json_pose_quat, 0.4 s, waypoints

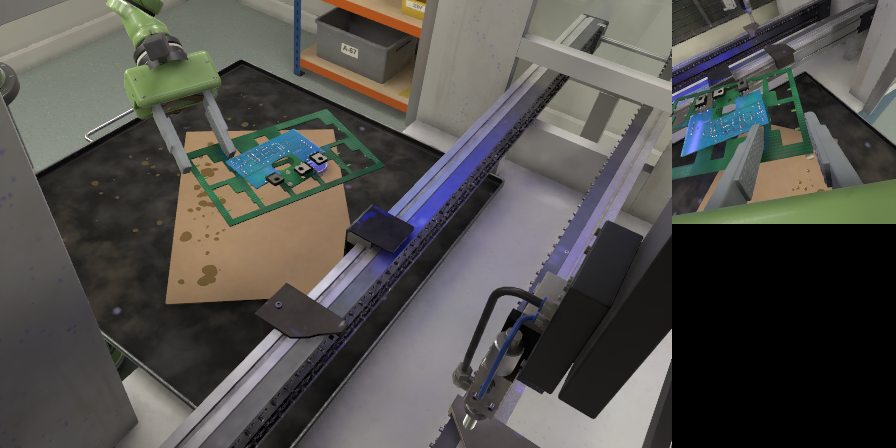R 481 74 192, 80 -30 -52, -35 -94 0, 49. Camera 918 -303 662, -37 59 -71, 81 58 6
{"arm": {"position": [0.481, 0.074, 0.192], "rotation": [0.088, 0.858, -0.157, 0.481], "gripper": 0.049}}

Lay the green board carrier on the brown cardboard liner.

{"arm": {"position": [0.441, 0.081, 0.132], "rotation": [0.090, 0.859, -0.163, 0.477], "gripper": 0.040}}
